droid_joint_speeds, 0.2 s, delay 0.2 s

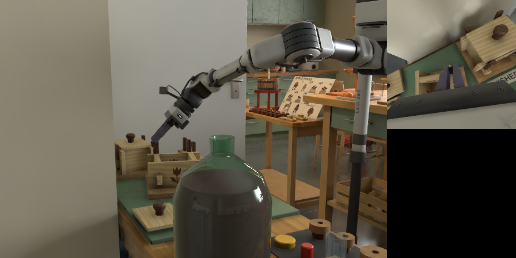R joints -15 99 112 92 127 51 -82, 870 -297 160, 65 -20 -73, -29 -96 0, 9. Torso joints 647. Base. Camera 1323 931 432, -43 -89 -18, -90 43 -1

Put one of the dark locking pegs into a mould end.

[0.01, -0.04, 0.02, -0.01, 0.05, -0.01, -0.02, 1.00, 0.000, 0.000, 0.000, 0.00]
